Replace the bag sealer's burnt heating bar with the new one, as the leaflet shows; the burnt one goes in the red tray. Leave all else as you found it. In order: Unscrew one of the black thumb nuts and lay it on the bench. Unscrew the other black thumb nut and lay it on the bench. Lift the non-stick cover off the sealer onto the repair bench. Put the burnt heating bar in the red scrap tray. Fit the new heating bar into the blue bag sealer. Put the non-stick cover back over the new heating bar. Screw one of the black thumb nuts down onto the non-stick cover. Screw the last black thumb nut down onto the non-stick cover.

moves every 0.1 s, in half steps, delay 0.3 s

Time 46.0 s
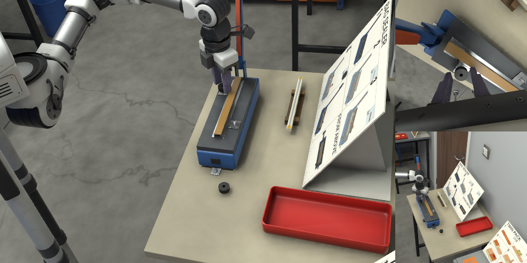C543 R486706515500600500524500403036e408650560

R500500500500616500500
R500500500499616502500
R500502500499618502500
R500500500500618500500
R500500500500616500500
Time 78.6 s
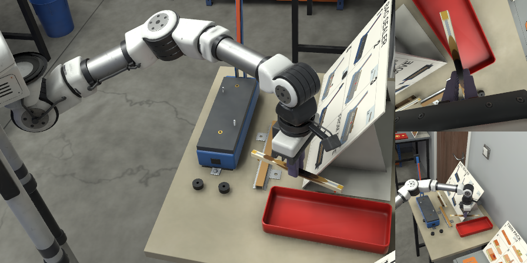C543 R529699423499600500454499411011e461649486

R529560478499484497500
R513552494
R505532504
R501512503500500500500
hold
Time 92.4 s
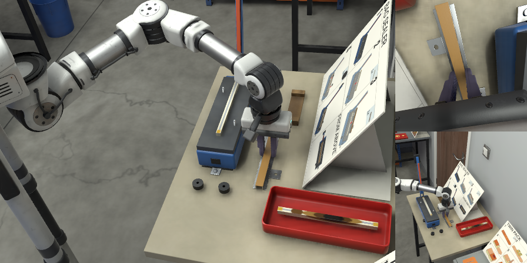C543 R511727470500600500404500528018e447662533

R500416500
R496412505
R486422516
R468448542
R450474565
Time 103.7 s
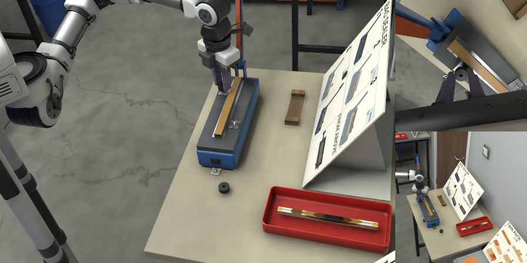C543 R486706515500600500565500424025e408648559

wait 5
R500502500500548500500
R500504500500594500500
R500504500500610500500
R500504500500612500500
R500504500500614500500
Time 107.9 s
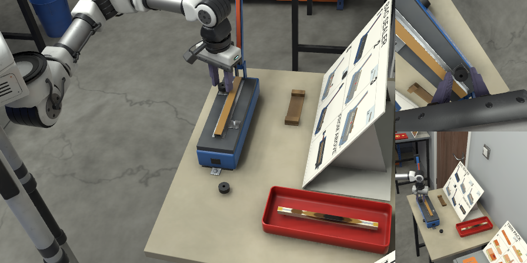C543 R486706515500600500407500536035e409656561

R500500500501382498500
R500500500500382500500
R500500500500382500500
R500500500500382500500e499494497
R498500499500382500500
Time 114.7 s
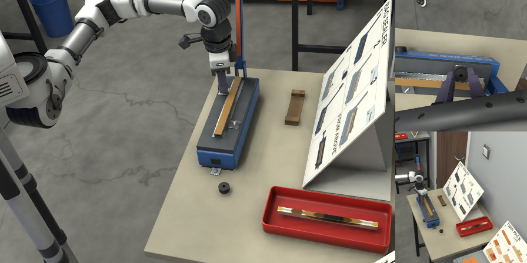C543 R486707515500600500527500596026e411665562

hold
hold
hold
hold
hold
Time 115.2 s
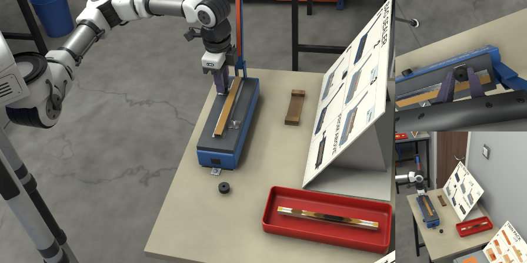C543 R486707515500600500537500593035e411665562

R500500500500450500500
R500500500500402500500
R500498500500384500500
R502500501500382500500
R499500502500382500500
R500500500500382500500
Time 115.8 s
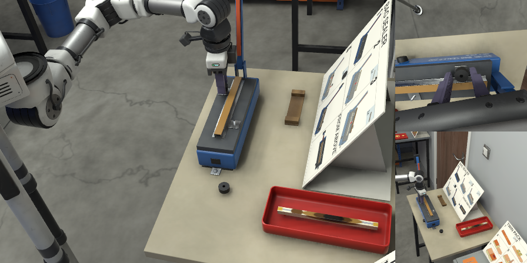C543 R486706515500600500480500598035e410662562

R500500500502382501500
R500500500500382500500
R500500500501382498500
R500500500501382498500
R500498500500382500500
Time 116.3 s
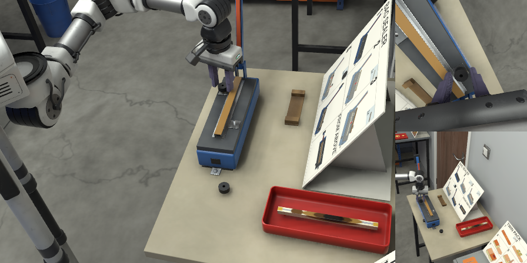C543 R486706515499600500407499536035e409655561

R500500500500382500500
R500500500500382500500
R500500500501384498500e498494499
R500498500501384498500
R500500500500390500485e498496499
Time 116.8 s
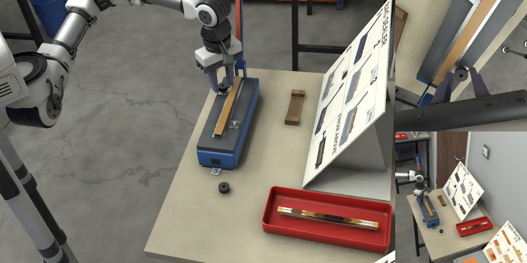C543 R486706515500600500427500432035e407647559

R500500500500430500500
R500500500500484500500
R500500500500546500500
R500500500500594500500
R500500500500614500500
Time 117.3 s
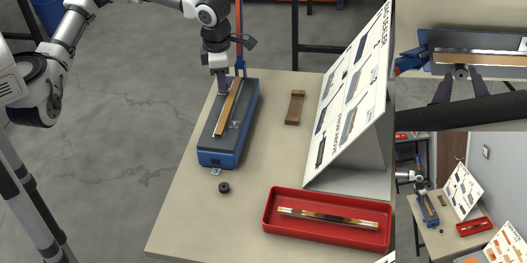C543 R486706515500600500503500400030e407646559

R500500500500618500492
R500500500499618502500
R500500500499618502500
R500500500499618502500
R500500500499618502500
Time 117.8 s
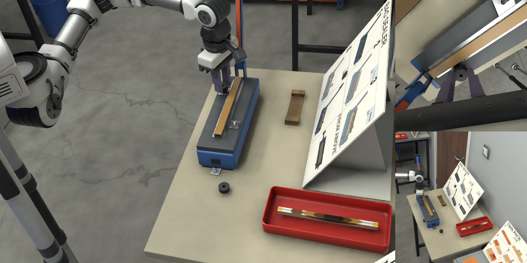C543 R486706515500600500423500436026e409654561

R500500500499618502500
R500500500499618502500
R500500500499618502500
R500500500499618502500e500498500
R500500500499618502500
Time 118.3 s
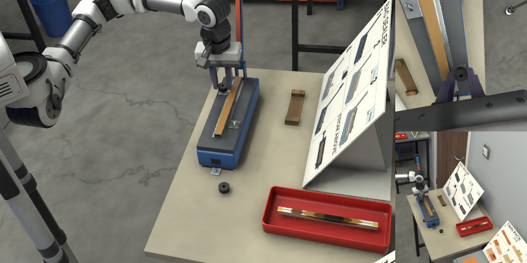C543 R486706515501600500414500550026e410661562

R500500500499618502500
R500500500499618502500
R500500500500610500510
R500500500500568500500
R500500500500524500500
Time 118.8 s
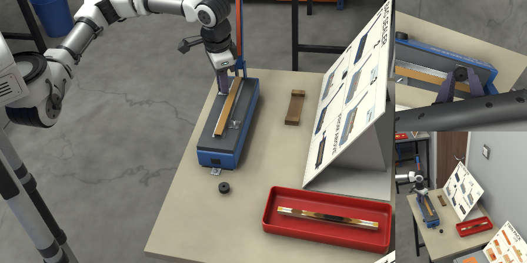C543 R486707515500600500496500600026e411664562

hold
hold
hold
hold
R500500500500450500500
R500498500500402500500
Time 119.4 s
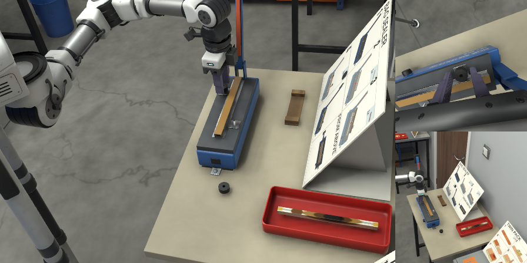C543 R486707515500600500537500593036e411665562

R500498500500384500500
R500500500500382500500
R500500500502382501500
R500500500503382499500
R500500500501382498500
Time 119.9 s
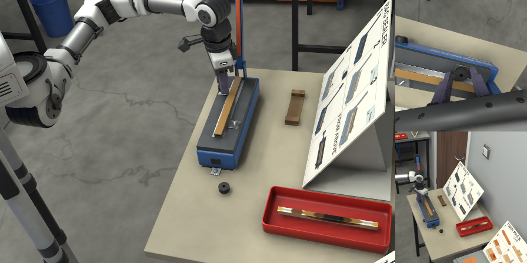C543 R486706515500600500448500586036e410661562

R500500500498382499500
R499500502500382500500
R500500500500382500500
R498500499501382498500
R500500500501382498500
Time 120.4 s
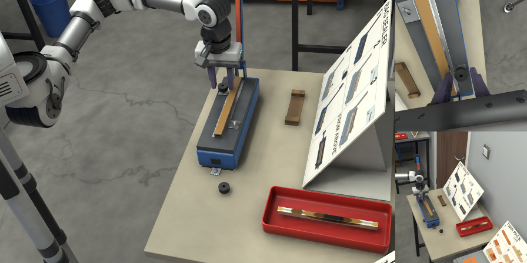C543 R486706515500600500400500503036e409654561

R500498500500384500500
R500500500500384500500e499492497
R500500500500382500500
R500500500500390500484e499494497
R500498500501432498500
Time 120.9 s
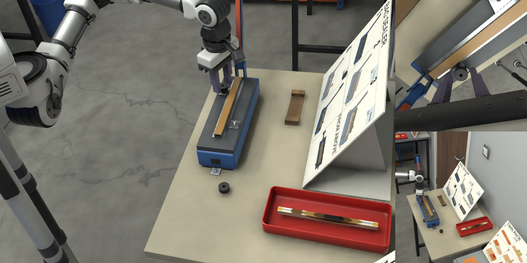C543 R486706515500600500463500407036e407647559

R500500500500484500500e501508503
R500500500500546500500
R500500500500594500500
R500500500500614500500
R500500500500618500500
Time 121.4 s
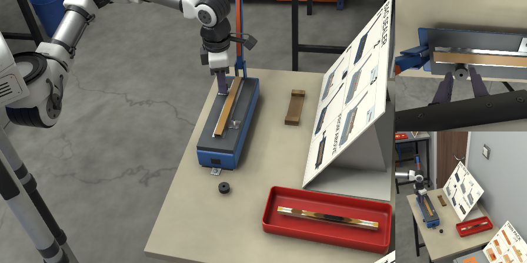C543 R486706515500600500479500402026e407648560

R500500500500618500492
R500500500499618502500
R500500500499618502500
R500500500499618502500
R500500500499618502500
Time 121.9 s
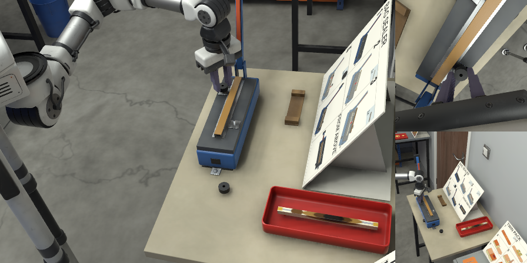C543 R486706515500600500406500465026e409656561

R500500500499618502500
R500500500499618502500
R500500500499618502500e498490499
R498500499500618500500
R498500499500618500500
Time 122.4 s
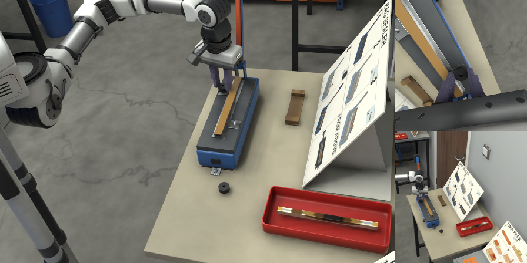C543 R486706515500600500427500568026e410663562

R500500500499618502500
R500500500499610502510
R500500500500568500500
R500500500500524500500
hold
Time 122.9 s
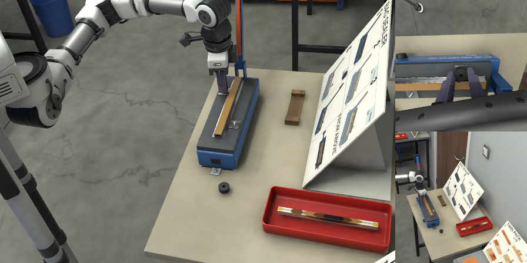C543 R486706515500600500533500594026e411664562

hold
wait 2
R500500500500450500500
R500500500500400500500
R498500499501384498500
R500500500501384498500
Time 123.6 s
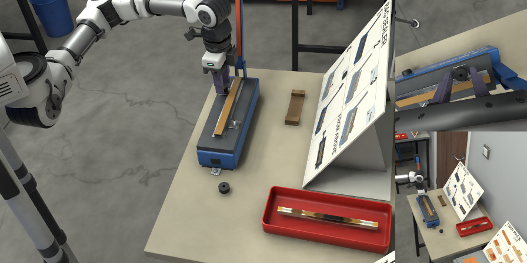C543 R486706515500600500523500597036e411664562

R499500502500382500500
R499500502500382500500
R500500500500382500500
R501498498500382500500
R500500500500382500500
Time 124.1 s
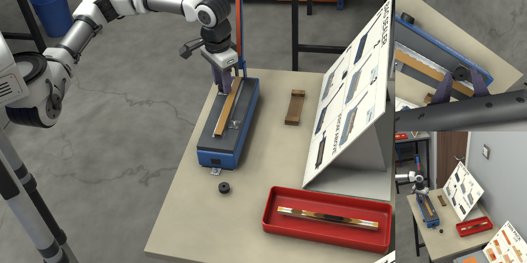C543 R486707515500600500423500564036e409658561

R500500500501382498500
R500500500501382498500
R500500500500382500500
R500500500500382500500
R500500500501382498500e498496499
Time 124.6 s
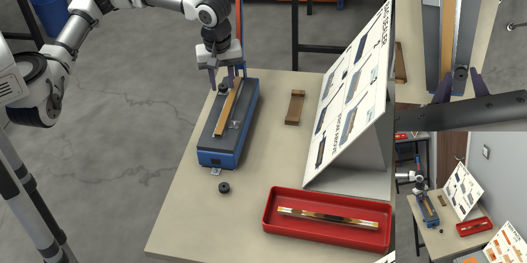C543 R486706515500600500405500470036e408650560

R498498499501382498500
R500500500500382500500e500500500
R500500500500384500500e502504501
R500500500500392500484
R500500500500432500500
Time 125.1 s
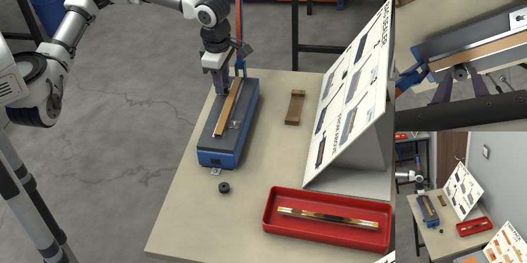C543 R486706515500600500485500401036e407647559

R500498500500474500500
hold
R500500500500508500500
R500500500500550500500
R500500500500594500492
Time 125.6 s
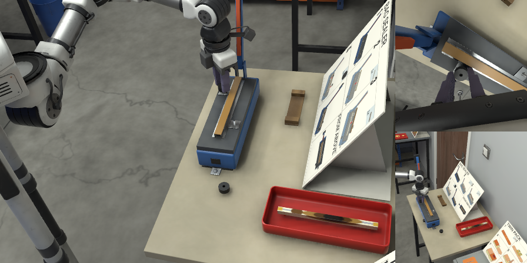C543 R486706515500600500547500412026e407645559

R500500500500616500500
R500500500500618500500
R500500500500618500500
R500500500500618500500
R500500500499618502500
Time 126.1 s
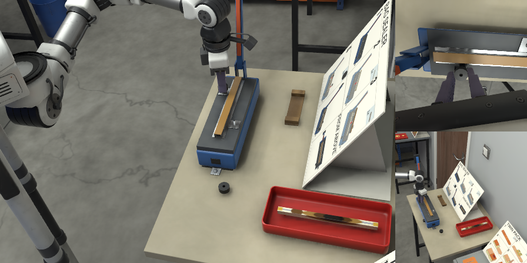C543 R486706515500600500479500402026e408651560

R500500500499618502500
R500500500499618502500
R500500500499618502500
R500500500499618502500
R500500500499618502500e502508501
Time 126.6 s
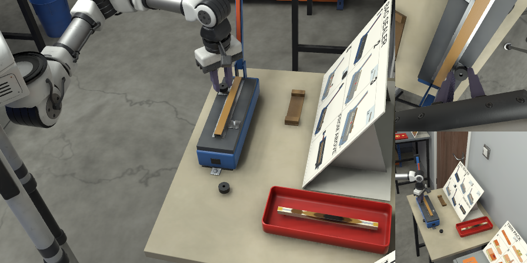C543 R486706515500600500401500486026e410659562

R500500500499618502500e501494498
R498500499499618502500
R498500499499618502500
R498500499501618503500
R500500500501618503500
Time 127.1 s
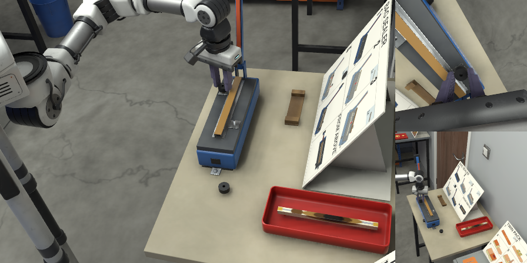C543 R486706515501600500435501576026e410662562

R500500500499610502510
R500500500500568500509
R500500500500524500500
hold
hold
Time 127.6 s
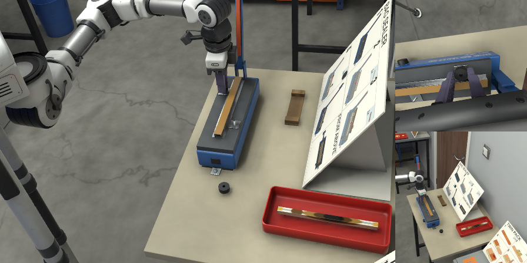C543 R486706515500600500535500594026e411666562

hold
hold
hold
hold
hold
R500500500500450500500
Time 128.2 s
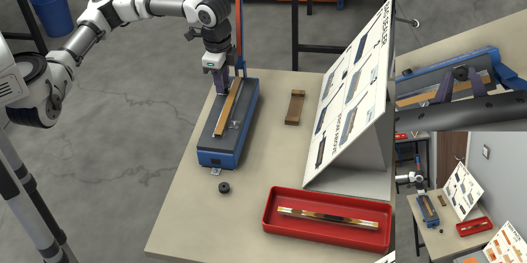C543 R486706515500600500537500593035e411666562

R498500499500402500500e490460499
R498500499502384501500e487440495
R499498502503382499500
R499500502501382498500
R500500500498382499500
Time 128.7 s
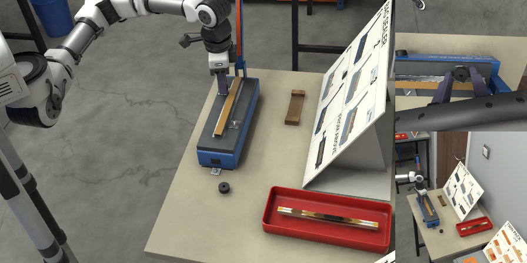C543 R486706515500600500480500598035e410659561

R500500500500382500500
R500498500500382500500e497484497
R500500500501382498500
R500500500501382498500
R500500500500382500500
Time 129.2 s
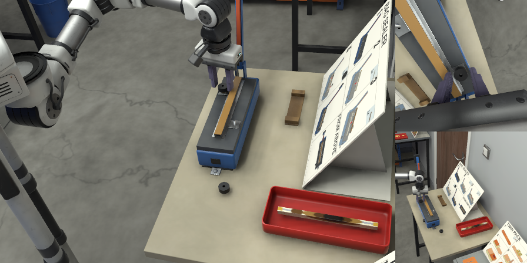C543 R486706515500600500403500525035e408652560

R500500500500384500500e496478494
R500500500500384500500e497486497
R500500500500382500500e499506502
R500500500501382498500e499506502
R500500500501382498500e502506501
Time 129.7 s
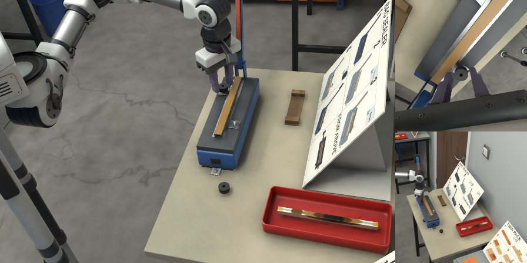C543 R486706515500600500443500418035e407646559

R500498500502382501500e502502501
R500500500500390500481
R500500500500432500500
R500500500500476500500
R500500500
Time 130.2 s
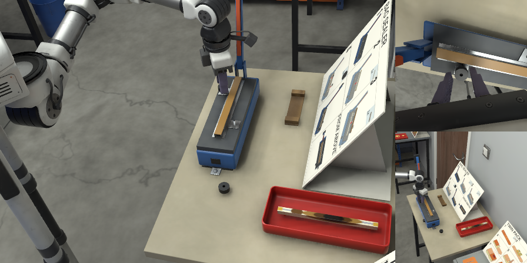C543 R486706515500600500537500407035e407646559

hold
hold
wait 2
R500500500500548500500
R500500500500596500500
R500500500500612500500
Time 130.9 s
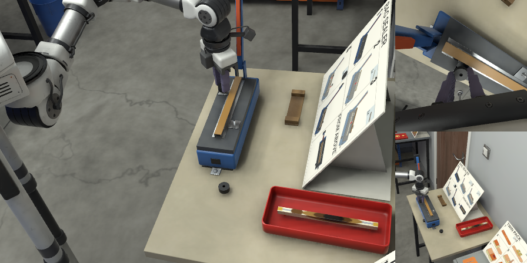C543 R486706515500600500546500411026e407645559

R500500500500614500500
R500500500500614500500
R500500500499614502500
R500500500499614502500
R500500500499614502500
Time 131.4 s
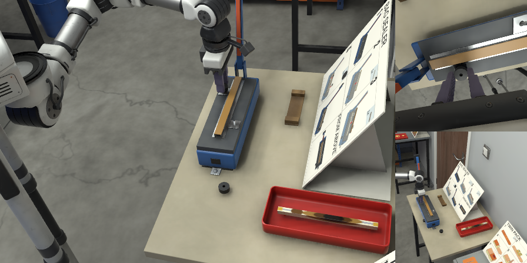C543 R486706515500600500451500413026e408653561

R500500500497614501500
R500500500497614501500
R500500500499614502500
R500500500499612502500
R500500500499598502500e503500499
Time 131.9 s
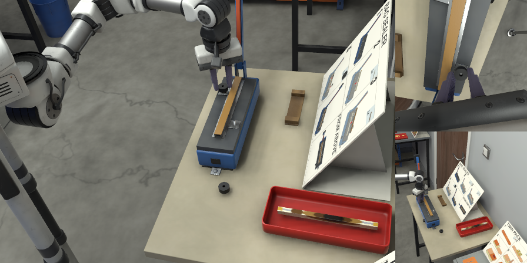C543 R486706515500600500400500502026e410660562

R500500500499582502500e499484497
R500500500500576500500
R500500500502576501500
R500500500502576501500
R500500500500572500500
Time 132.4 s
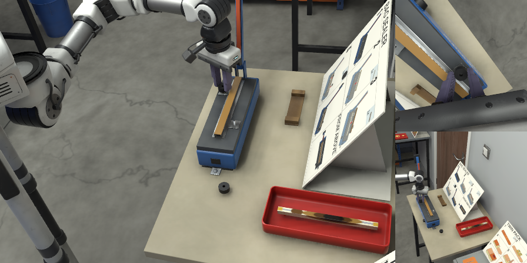C543 R486706515500600500443500582025e410661562

R500500500499556502500
R500500500500492500500
hold
hold
hold
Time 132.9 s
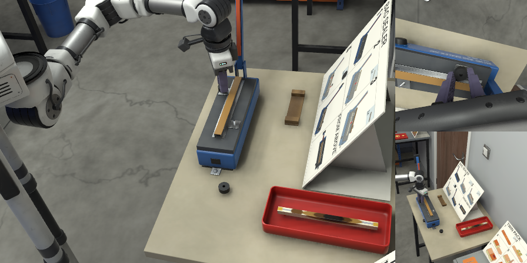C543 R486706515500600500476500597026e411663562

hold
R500500500500498500512
hold
hold
hold
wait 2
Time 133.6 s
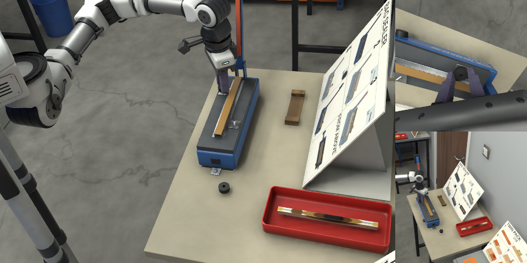C543 R486706515500600500471500596037e410663562

hold
R499480496500496500500e498470495
R498462489500488500500e498444489
R498466463500464500500e508446484
R497482437500438500500
R496494416500418500500
R496498403500404500500
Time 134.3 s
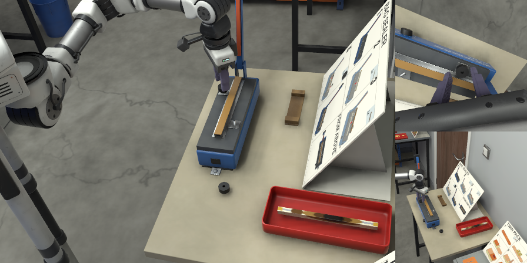C543 R486701511500600500458500591037e411654560

R496500397500398500500
R494500398500398500500
R493500400500400500500e546468453
R495500401501402498500e555490454
R496500403501402498500e558506455
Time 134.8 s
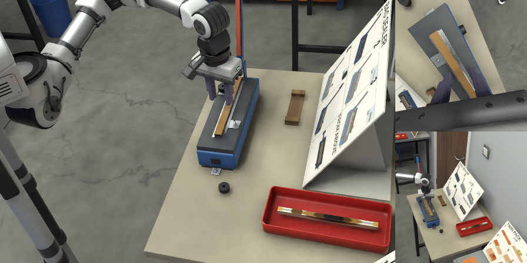C543 R485700485500600500404499526037e422642549

R496500403499402497500e561518454
R497500401499400497500e567530449
R495504401498400499500e561518441
R496522416500416500500e546508446
R496542439501438498500e539526461
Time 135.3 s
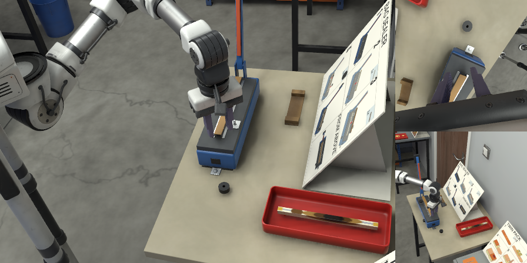C543 R483700458500600500421500439037e438644536

R499550468498464499500e528538482
R500546487498486499500e514530496
R499528497e506518500
R498510499
hold
